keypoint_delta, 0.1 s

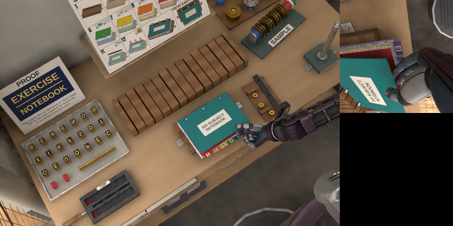R 114 1316 475, -93 16 32, 10 97 -20, 13, tips 12 27 104, 20 53 105, 5 53 105, -8 34 51, -18 34 46. Base. Camera 1413, -8 92 38, 100 9 0

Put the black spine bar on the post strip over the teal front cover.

R513497486500505499499496501t500499500i500499500m500500500r500500502l501499503 B500500500
